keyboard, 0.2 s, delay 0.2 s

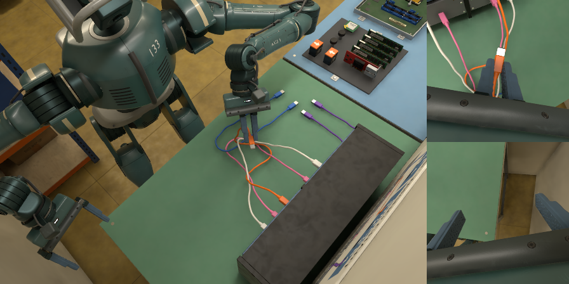R -359 775 184, 46 85 -24, -45 0 -89, 110. L 30 781 449, 8 81 -58, -99 0 -15, 13. Base. Camera 1807, -8 87 49, 100 9 0

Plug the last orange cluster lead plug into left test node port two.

L> d23 f3 w9 q8 x13
